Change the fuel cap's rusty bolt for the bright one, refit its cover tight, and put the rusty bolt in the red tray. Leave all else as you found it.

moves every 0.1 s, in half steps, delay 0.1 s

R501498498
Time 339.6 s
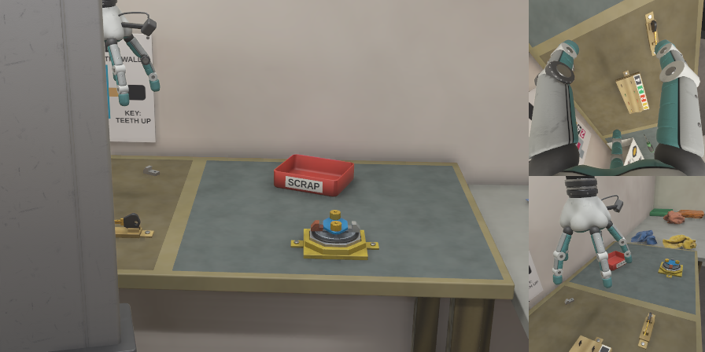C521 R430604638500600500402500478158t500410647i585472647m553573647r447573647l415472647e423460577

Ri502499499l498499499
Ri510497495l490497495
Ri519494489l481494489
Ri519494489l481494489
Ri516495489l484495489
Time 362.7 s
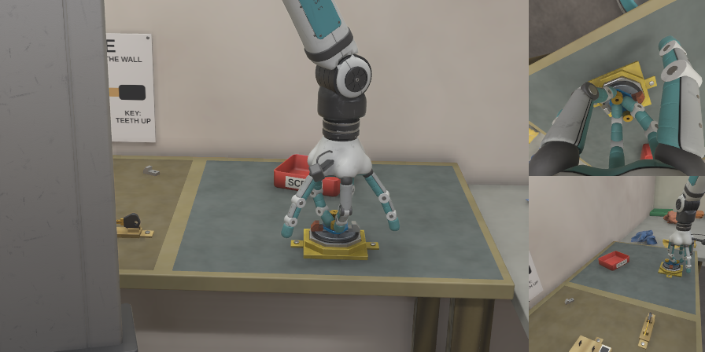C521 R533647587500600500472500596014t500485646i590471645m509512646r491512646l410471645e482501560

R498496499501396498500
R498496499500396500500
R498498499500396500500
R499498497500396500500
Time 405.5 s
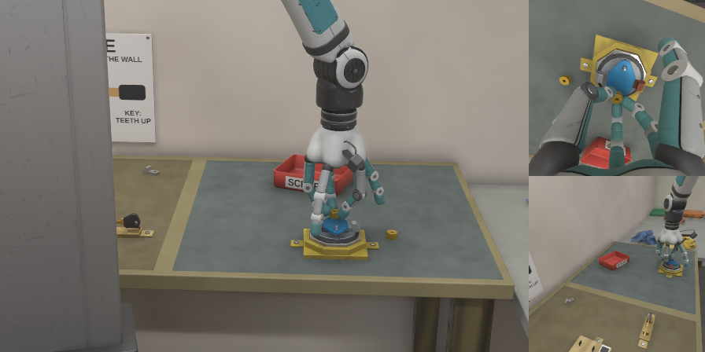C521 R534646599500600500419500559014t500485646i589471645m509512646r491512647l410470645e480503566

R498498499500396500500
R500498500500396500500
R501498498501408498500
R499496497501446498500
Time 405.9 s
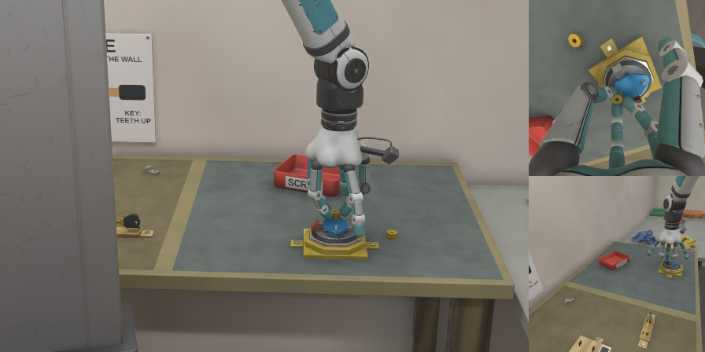C521 R533646599499600500401499485014t500485646i589471645m509512646r491512647l410470645e480503566

hold
Rt500506497m498495497r504495497
Rm499495498
Rt500504498m499497498r502497498
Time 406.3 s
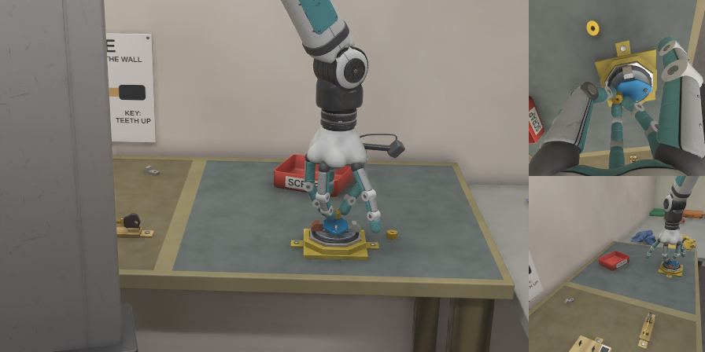C521 R534646599500600500407500462014t500485646i589471645m509512646r491512647l410470645e480503566

R498498499500504500500t500501500m499499500r501499500
R498498499500508500500t500500499m500501500r500501500
R498498499500512500500t500499500
R498498499500528500500r500501499
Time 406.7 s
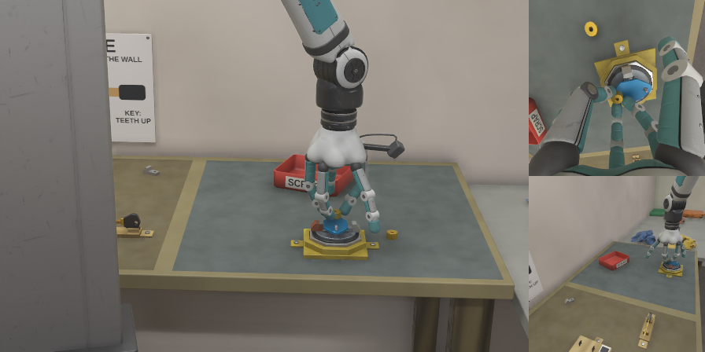C521 R534646599500600500406500466017t500484646i589471645m510513647r491513647l410470645e480503566

R498498499500562500500t500499499m501501499r499501499
R499498497500590500500t500497499m502503499r498502499
R499498497500602500500t500497499r498502500
R498498499500604500500t500498500i504499498m501502500r498503500l496499498
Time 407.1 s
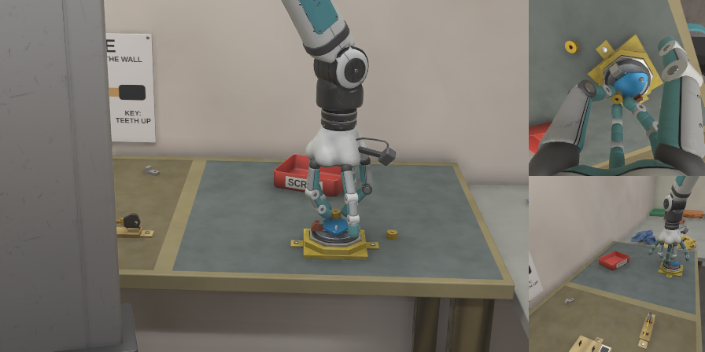C521 R534646599500600500401500516020t500482646i589471645m511514646r490514646l410470645e480503566

R498498499500604500500t500499501i512496493l487496492
R498498499500604500500i513496492m500501501l484495489
R498498499500604500500i513496492l484495489
R498498499500604500500i511496492l488496491
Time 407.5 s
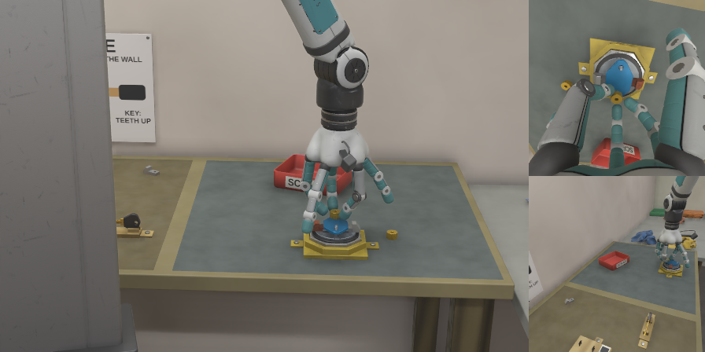C521 R534646599500600500441500581024t500480646i600468639m512516646r488517646l398467638e480503566

R498498499500604500500i509497494l492498494
R498498499500604500500i508497494l496499496
R499498497500604500500
R499498497500604500500
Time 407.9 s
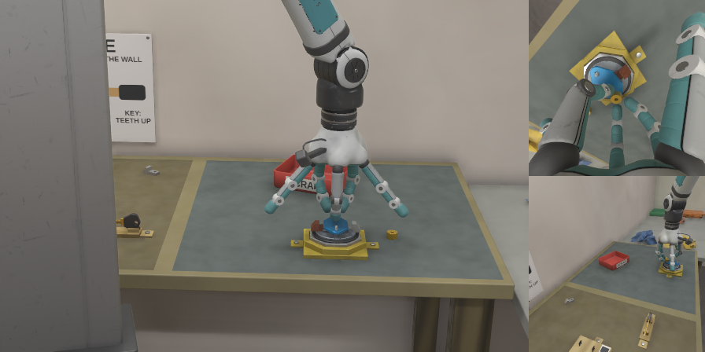C521 R534646599500600500515500599025t500480646i611464631m512517647r488517646l389464631e480503566

R498498499500606500500i501500498
R498498499500606500500l498499498
R498498499500604500500i503499497
R498498499500604500500
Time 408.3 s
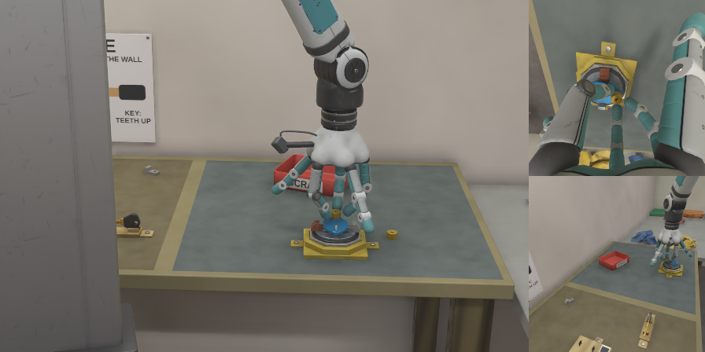C521 R534646599500600500580500559025t500480646i609464632m512517647r488517646l391465633e480503566

R498498499500604500500i504499496l496499496
R498498499500604500500i503499497
R499498497500604500500
R499498497500604500500i503499497l498499498
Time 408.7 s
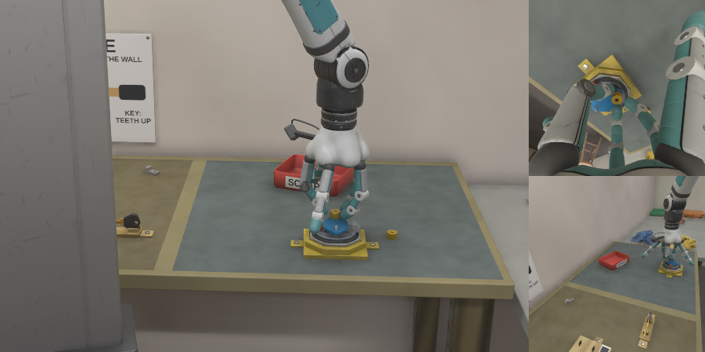C521 R533646599500600500599500486025t500480646i611464631m512517647r488517646l391465633e480503566

R498498499500604500500
R498498499501604498500
R498500499501604498500l496499496
R498498499500604500500
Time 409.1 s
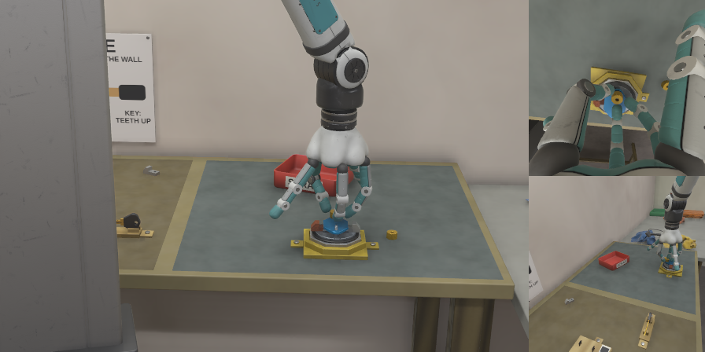C521 R534646599500600500560500420025t500480646i612464630m512517647r488517646l392464633e480503566

R498498499500604500500
R499498497500604500500l498499498
R499498497500604500500
R498498499500604500500
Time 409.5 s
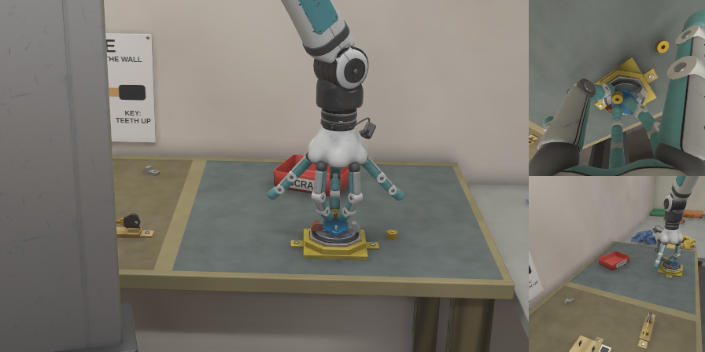C521 R534646599500600500487500401025t500480646i612464630m512517647r488517646l392465633e480503566

R498498499500604500500l496499496
R498498499500588500500t500502500i501500499m498498500r501498500
R498498499500544500500t500505500m497496500r502496500
R498498499500506500500m497496500l496499496
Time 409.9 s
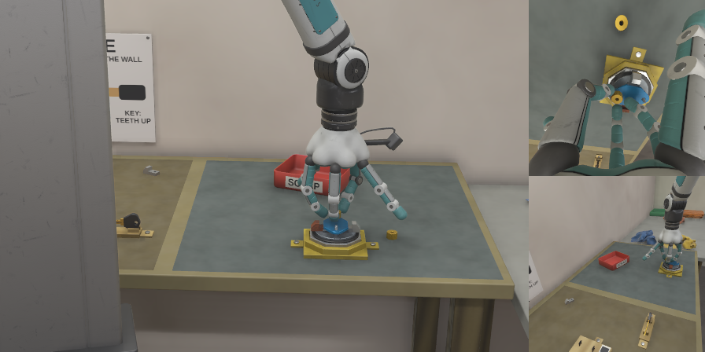C521 R534646599500600500428500431023t500481646i611464631m511516647r489516646l392465633e480503566

R498498499500488500500t500505500m497495500r503496500
R498498499500468500500t500499500m497495500r503496500
R498498499500434500500t500499500m500499499r503496500
R498498499500408500500t500503498m498497498r501499499
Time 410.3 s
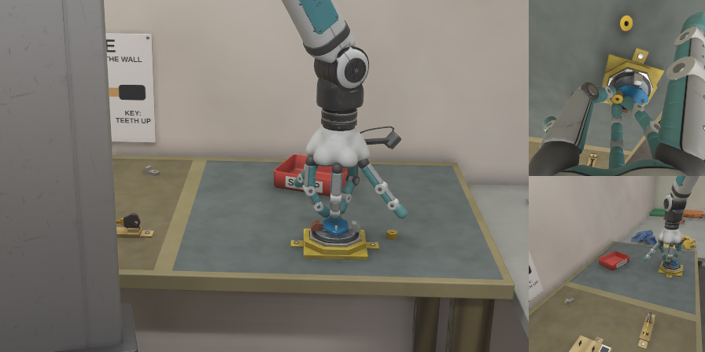C521 R533646599500600500440500420016t500483647i611464631m509513648r491512647l391465633e480503566

R500498500501398498500t500508496i500499500m498495496r502498497l498499498
R500496500501396498500t500511495i497501503m496492496r504496496l501500501
R500496500500394500500i494502505m497491495r505495496l504501503
R499496497500396500500i492503506l505502504
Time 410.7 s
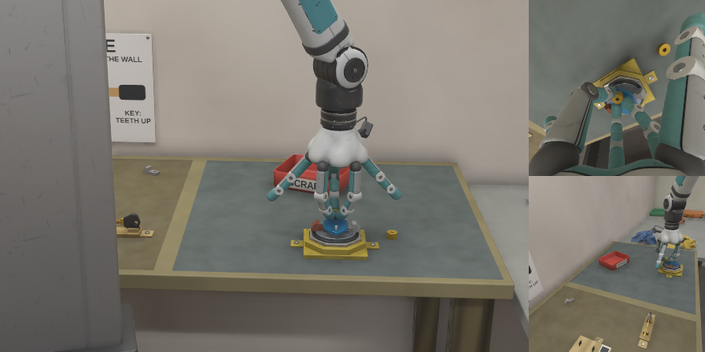C521 R534646599500600500512500401014t500485646i609464632m508514647r491512646l393465634e480503566

R499496497500396500500i493502505l506502504
R498496499500396500500i494502505l506502504
R498496499500396500500i494502504l506502504
R498496499500396500500i494502504l506502504
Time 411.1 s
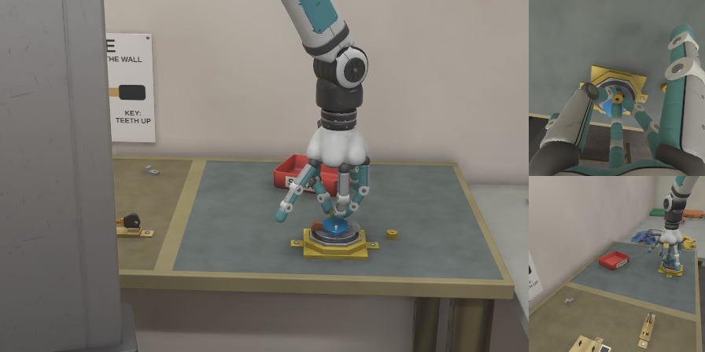C521 R534646599500600500578500438014t500485646i601467639m508513647r491512646l399467639e480503566

R498496499500396500500i496501502m497491496l507502504
R498496499500394500500i496501502
R498496499500394500500
R498496499500396500500i496501502m497490495l504501502
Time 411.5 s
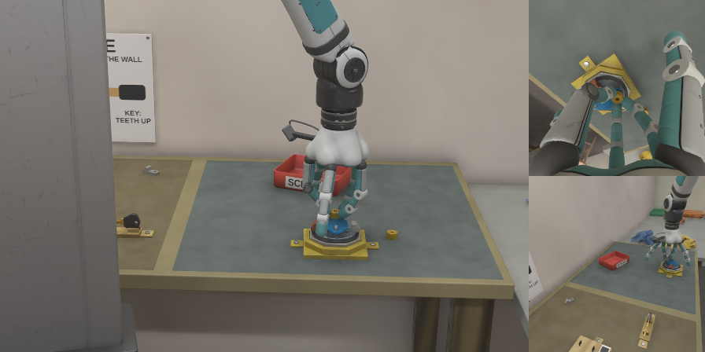C521 R534646599500600500599500512014t500485646i595469642m508513647r491512646l406469643e480503566

R498496499500396500500i496501502
R498496499500396500500
R498496499500396500500i497501501l502501501
R498496499500396500500
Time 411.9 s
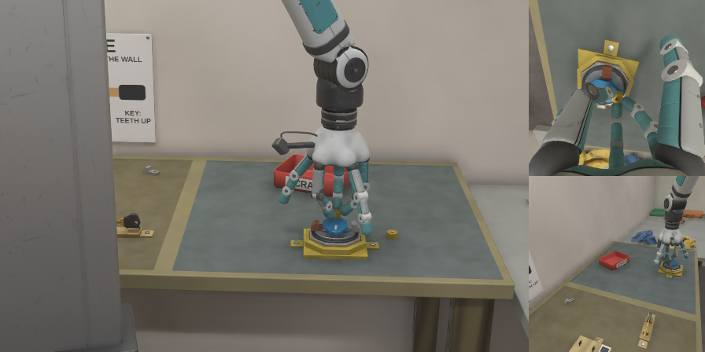C521 R534646599500600500563500578014t500485646i592470644m508513647r491512646l409470645e480503566

R498496499500396500500
R498496499500396500500
R498496499500396500500
R496496499500396500500
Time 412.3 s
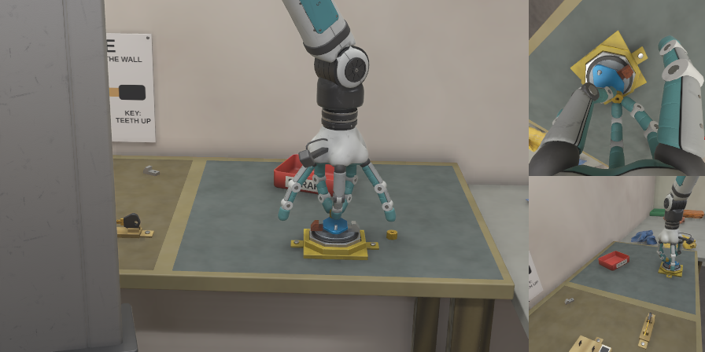C521 R534646599500600500490500599014t500485646i590471645m509513647r491512646l410471645e480503566

R498496499500396500500
R498496499500394500500
R498498499500394500500
R499498497501396498500
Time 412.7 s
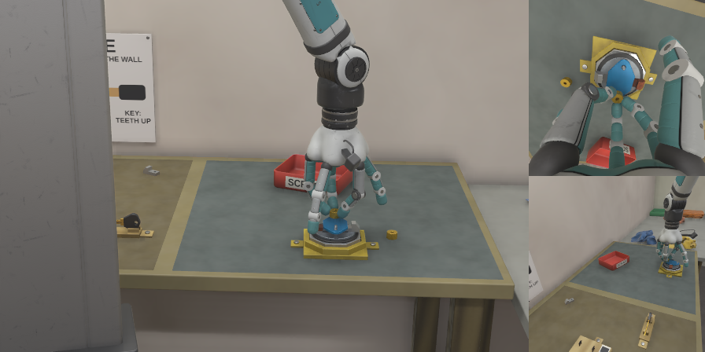C521 R534646599500600500422500563014t500485646i590471645m509513647r491512646l410471645e480503566

R499498497501396498500
R499498497500396500500
R498498499500396500500
R498498499500416500500
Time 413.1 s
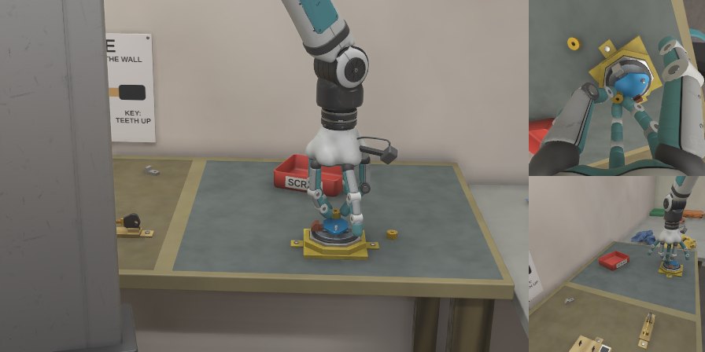C521 R534646599500600500400500490014t500485646i590471645m509513647r491512646l410471645e480503566

R499498497500456500500i499501501m498490495r503495497l501500500
hold
hold
R498498499500502500500t500507496m498492496r503496497
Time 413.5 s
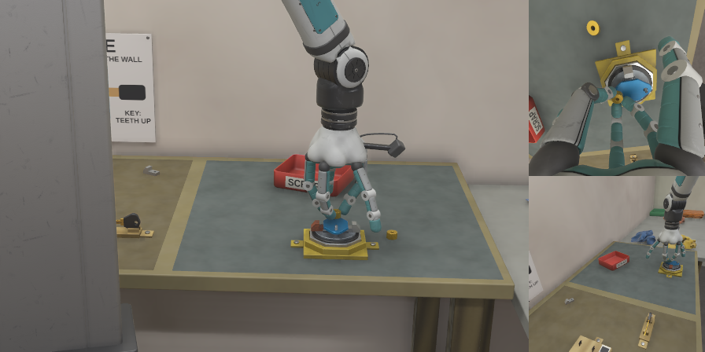C521 R534646599500600500407500462014t500485646i589471645m509512647r491512646l411471645e480503566

R498500499500506500500t500503499m499497499r501498499
R499500497500512500500t500499500i501500499m500501500r500501500
R499498497500524500500r499501500
R499498497500556500500t500499500m501501500
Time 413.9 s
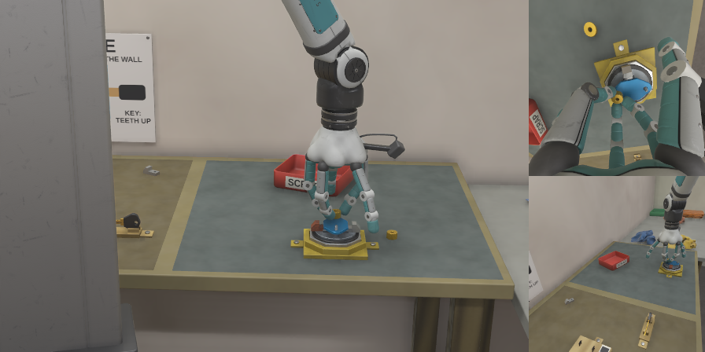C521 R534646599500600500405500469016t500484647i589471645m509513647r491513646l411471645e480503566

R498500499500586500500t500499500r499501500
R498500499501600498500t500497500m502502500r498502500
R498498499501604498500t500496500m502503500r498503500
R498496499500604500500i505498498r498502500l494498497
